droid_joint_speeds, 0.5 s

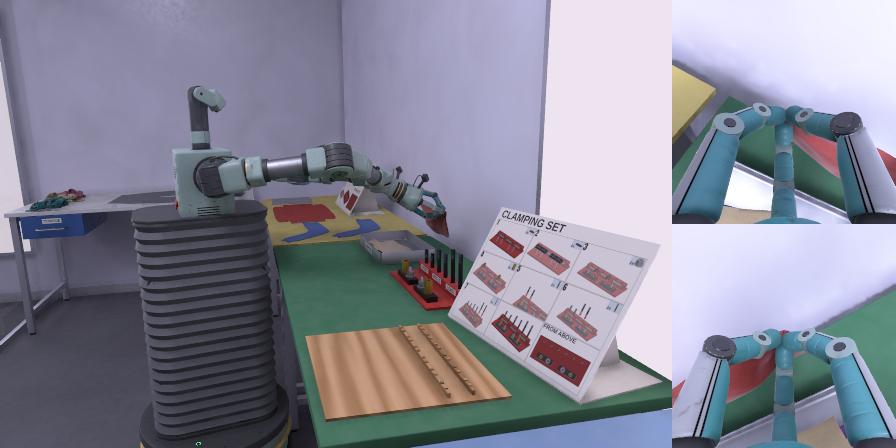R joints 101 26 -121 73 -160 63 47, 796 -264 166, 84 -27 -47, -54 -41 -73, 0, tips 0 -12 145, 6 3 142, -5 3 142. L joints 84 -8 -86 35 44 -55 -135, 834 -39 167, 88 -3 -47, 37 -57 73, 1, tips 0 10 145, 7 -2 144, -7 -4 144. Torso joints 303. Base. Camera -124 -1737 486, 33 92 -20, 94 -34 -3

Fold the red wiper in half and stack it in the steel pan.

[-0.09, 0.00, 0.01, -0.01, -0.09, -0.03, 0.07, 1.00, 0.000, 0.000, 0.000, 0.000, 0.000, 0.000, 0.000, 0.000, 0.000, -0.07, -0.01, -0.03, -0.04, -0.08, 0.07, 0.04, 1.00, 0.000, 0.000, 0.000, 0.000, 0.000, 0.000, 0.000, 0.000, 0.000, 0.000, 0.000, 0.000, 0.000]
